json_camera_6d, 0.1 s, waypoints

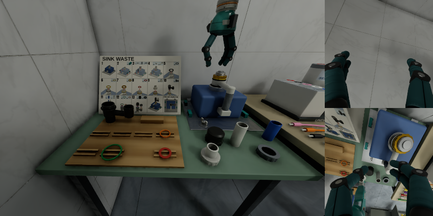R 207 -178 416, 3 88 48, 95 -17 25, 49, tips 0 -33 145, 12 33 146, -12 33 146. L -145 -601 -193, -77 -22 60, 20 81 55, 126, tips 0 75 145, 12 -74 147, -12 -74 147. Base. Head -27 29. Camera 281, 0 -88 -48
{"right": {"position": [0.207, -0.178, 0.416], "rotation": [-0.299, -0.450, 0.841, 0.954, -0.170, 0.247], "gripper": 0.049, "thumb": [0.000, -0.033, 0.145], "index": [0.012, 0.033, 0.146], "middle": [-0.012, 0.033, 0.146]}, "left": {"position": [-0.145, -0.601, -0.193], "rotation": [0.604, -0.547, 0.579, 0.202, 0.808, 0.553], "gripper": 0.126, "thumb": [0.000, 0.075, 0.145], "index": [0.012, -0.074, 0.147], "middle": [-0.012, -0.074, 0.147]}, "base": [0.000, 0.000, 0.000], "head": [-0.474, 0.498]}

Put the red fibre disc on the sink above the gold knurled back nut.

{"right": {"position": [0.107, -0.055, 0.358], "rotation": [-0.726, -0.313, 0.613, 0.688, -0.366, 0.627], "gripper": 0.046, "thumb": [0.000, -0.032, 0.145], "index": [0.012, 0.031, 0.147], "middle": [-0.012, 0.031, 0.147]}, "left": {"position": [-0.146, -0.601, -0.192], "rotation": [0.605, -0.547, 0.579, 0.202, 0.808, 0.553], "gripper": 0.126, "thumb": [0.000, 0.075, 0.145], "index": [0.012, -0.074, 0.147], "middle": [-0.012, -0.074, 0.147]}, "base": [0.000, 0.000, 0.000], "head": [-0.465, 0.496]}
